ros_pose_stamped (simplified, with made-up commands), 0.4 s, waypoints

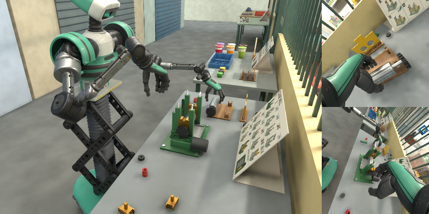R 422 -221 329, 0 -2 -100, 34 94 -2, 42, tips 15 18 124, 21 75 125, 4 76 126, -12 75 122, -27 78 109. L 592 332 74, 0 -1 -100, -100 0 0, 64, tips 15 -8 124, 21 -86 126, 4 -86 126, -12 -87 122, -28 -90 109. Base. Camera 777 -1057 706, -32 84 -44, 93 36 -1
right_pose: {position: {x: 0.4218, y: -0.2210, z: 0.3295}, orientation: {x: -0.171, y: -0.985, z: 0.009, w: 0.000}}
right_gripper: {position: 0.0424}
right_thumb: {thumb_x: 0.0146, thumb_y: 0.0181, thumb_z: 0.1244}
right_index: {index_x: 0.0211, index_y: 0.0755, index_z: 0.1252}
right_middle: {middle_x: 0.0043, middle_y: 0.0755, middle_z: 0.1257}
right_ring: {ring_x: -0.0121, ring_y: 0.0754, ring_z: 0.1220}
right_little: {little_x: -0.0273, little_y: 0.0779, little_z: 0.1093}
left_pose: {position: {x: 0.5923, y: 0.3323, z: 0.0743}, orientation: {x: 0.708, y: -0.706, z: 0.002, w: 0.002}}
left_gripper: {position: 0.0635}
left_thumb: {thumb_x: 0.0147, thumb_y: -0.0076, thumb_z: 0.1244}
left_index: {index_x: 0.0215, index_y: -0.0860, index_z: 0.1256}
left_middle: {middle_x: 0.0045, middle_y: -0.0863, middle_z: 0.1256}
left_ring: {ring_x: -0.0120, ring_y: -0.0872, ring_z: 0.1219}
left_little: {little_x: -0.0276, little_y: -0.0898, little_z: 0.1090}
base: {forward: 0.0000, left: 0.0000, turn_left: 0.000}

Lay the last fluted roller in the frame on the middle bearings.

right_pose: {position: {x: 0.4218, y: -0.2211, z: 0.3294}, orientation: {x: -0.171, y: -0.985, z: 0.009, w: 0.000}}
right_gripper: {position: 0.0422}
right_thumb: {thumb_x: 0.0146, thumb_y: 0.0180, thumb_z: 0.1245}
right_index: {index_x: 0.0211, index_y: 0.0754, index_z: 0.1251}
right_ring: {ring_x: -0.0121, ring_y: 0.0752, ring_z: 0.1216}
right_little: {little_x: -0.0273, little_y: 0.0773, little_z: 0.1093}
left_pose: {position: {x: 0.5939, y: 0.3330, z: 0.0449}, orientation: {x: 0.705, y: -0.709, z: 0.002, w: 0.001}}
left_gripper: {position: 0.0636}
left_thumb: {thumb_x: 0.0147, thumb_y: -0.0073, thumb_z: 0.1244}
left_index: {index_x: 0.0215, index_y: -0.0858, index_z: 0.1257}
left_middle: {middle_x: 0.0045, middle_y: -0.0861, middle_z: 0.1257}
left_ring: {ring_x: -0.0120, ring_y: -0.0873, ring_z: 0.1219}
left_little: {little_x: -0.0276, little_y: -0.0899, little_z: 0.1091}
base: {forward: 0.0001, left: 0.0002, turn_left: 0.000}
